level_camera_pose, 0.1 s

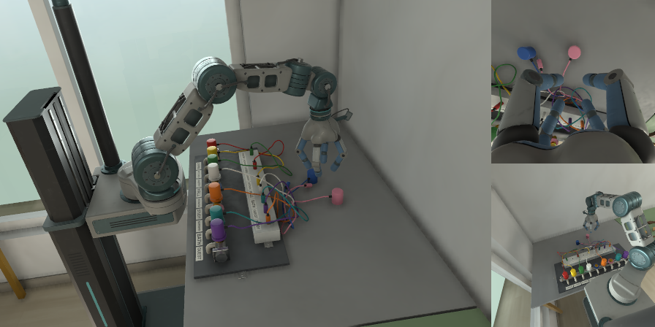R 165 632 1003, 1 100 0, -35 0 -94, 54, tips 0 -36 158, 37 0 158, 0 37 158, -37 0 158. Base. Camera 782, -5 52 85, 100 10 0
R541658501501600500465500406054t500500500i500500500m500500500r500500500 B500500500

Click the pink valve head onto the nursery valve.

R550665504501600500435501424053m500501500
